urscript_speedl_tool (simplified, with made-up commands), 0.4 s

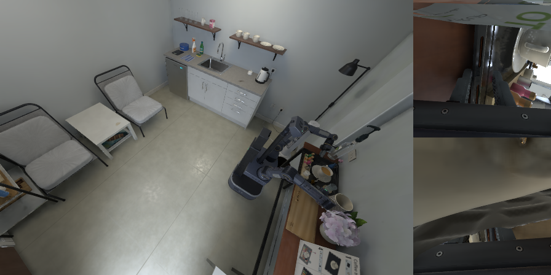R 1074 1139 372, 43 61 67, -33 80 -51, 31. L 1296 1139 712, -44 60 -67, -33 -80 -50, 31. Base. Camera 2167, 7 79 61, 100 -9 0

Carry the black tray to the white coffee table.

right: speedl(in_tool([-0.002, -0.003, 0.006, 0.00, 0.00, 0.00]), a=5)
right: rq_move(199)
left: speedl(in_tool([-0.001, 0.003, 0.007, 0.00, 0.00, 0.00]), a=5)
left: rq_move(200)
set_base([0.000, 0.000, 0.000])
